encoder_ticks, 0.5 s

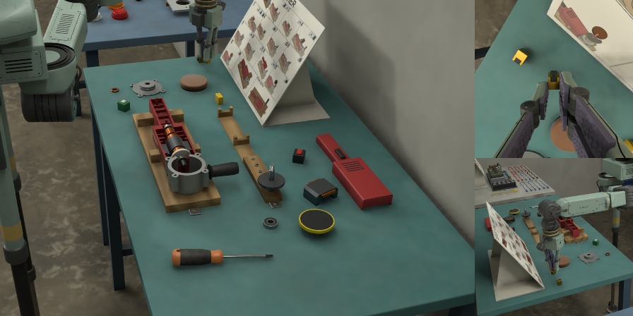R joints -77 106 92 72 75 93 -34, 698 389 56, 0 0 -100, 61 -79 0, 13. Torso joints 617. Base. Camera 178 -1494 974, 26 79 -55, 95 -30 3
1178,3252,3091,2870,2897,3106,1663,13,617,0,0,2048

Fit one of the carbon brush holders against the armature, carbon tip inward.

1070,3301,3011,3145,2840,3102,1585,0,617,0,0,2048
